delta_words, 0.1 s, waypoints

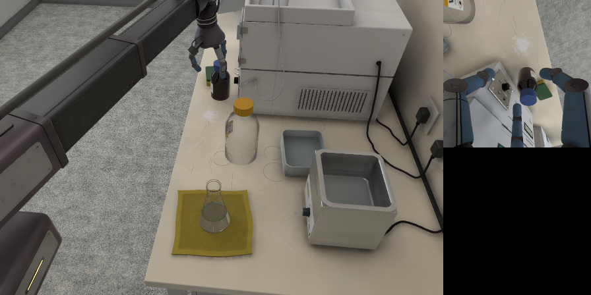R -23 621 981, 12 99 6, -50 1 87, 87, tips 0 -51 147, 45 25 147, -45 26 146. Camera 804, 0 71 70, 100 0 0

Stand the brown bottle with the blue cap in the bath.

R right 11 away 49 tipaway 1 cw 3 open 1t500501500i500501500m500499500
